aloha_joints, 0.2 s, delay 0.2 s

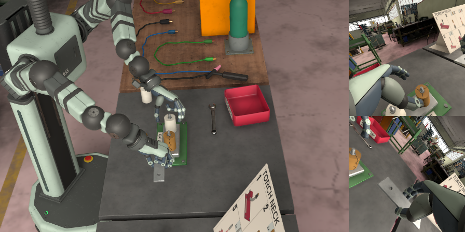R joints 129 21 -8 57 -26 -40 -24, 664 -331 137, 0 2 -100, 91 41 1, 26, tips 13 19 104, 20 58 105, 5 58 105, -8 36 47. L joints 130 -11 52 79 41 1 39, 598 -127 132, 19 -52 -83, -94 -35 1, 60, tips 13 -3 105, 20 -75 105, 5 -76 105, -9 -34 56. Torso joints 641. Base. Camera 1237 -1260 1247, -36 67 -65, 91 41 -8
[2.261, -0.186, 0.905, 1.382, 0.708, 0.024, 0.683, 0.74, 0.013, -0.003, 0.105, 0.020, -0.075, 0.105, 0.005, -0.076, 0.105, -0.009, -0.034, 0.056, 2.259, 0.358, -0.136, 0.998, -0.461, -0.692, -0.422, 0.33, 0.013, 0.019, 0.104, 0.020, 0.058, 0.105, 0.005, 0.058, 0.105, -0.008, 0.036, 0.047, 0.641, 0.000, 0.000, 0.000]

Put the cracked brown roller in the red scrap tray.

[2.246, -0.208, 0.896, 1.354, 0.715, 0.012, 0.679, 0.74, 0.013, -0.003, 0.104, 0.020, -0.075, 0.105, 0.005, -0.076, 0.105, -0.009, -0.034, 0.056, 2.259, 0.358, -0.135, 0.995, -0.461, -0.693, -0.421, 0.14, 0.015, 0.040, 0.098, 0.019, 0.046, 0.102, 0.004, 0.048, 0.101, -0.008, 0.036, 0.047, 0.641, 0.000, 0.000, 0.000]
